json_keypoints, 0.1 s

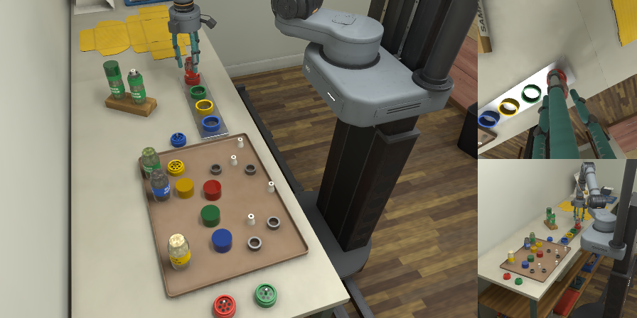R 401 -424 80, -1 0 -100, 19 -98 0, 59. Base. Camera 588 718 766, -21 -67 -71, -95 31 0
{"arm": {"points": [401.9, -423.5, 199.7, 393.3, -385.0, 79.7, 408.6, -462.8, 79.8]}, "base": [0.0, 0.0, 0.000]}

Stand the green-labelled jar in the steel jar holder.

{"arm": {"points": [402.2, -422.6, 230.7, 393.6, -384.1, 110.7, 408.9, -461.8, 110.8]}, "base": [0.0, -0.1, 0.000]}
